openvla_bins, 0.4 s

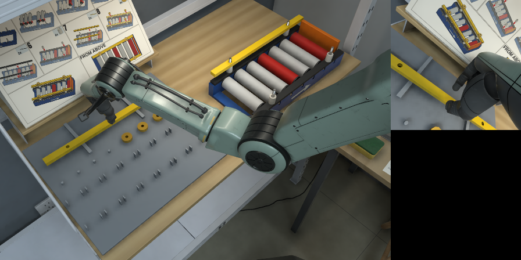R -246 -44 1030, 7 56 83, -66 -60 46, 13, tips 20 33 148, 21 79 150, 8 52 89, -14 49 79. Base. Camera 855, -1 -61 -80

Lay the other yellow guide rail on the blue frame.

129 133 135 128 128 128 31 128 128 128 128 128 128 128 128 128 128 128 129 128 128 128
